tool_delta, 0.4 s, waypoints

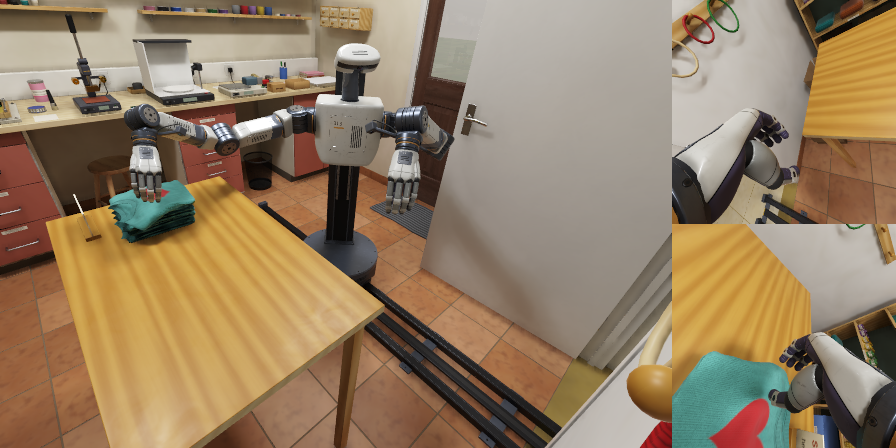R -521 487 863, -14 99 -8, 46 -1 -89, 46, tips 15 17 124, 21 77 125, 4 77 125, -13 78 122, -28 79 109. L 167 413 732, -2 100 -9, 22 9 97, 46, tips 15 -16 124, 21 -77 125, 4 -78 125, -13 -78 121, -28 -80 109. Base. Camera 625, 3 55 83, 100 -5 0

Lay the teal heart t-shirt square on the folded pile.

R480434504502500509499t500500500i500500500m500500500r500500500 L500500500500500500501t500500500i500500500m500499500r500500500l500500500 B500500542
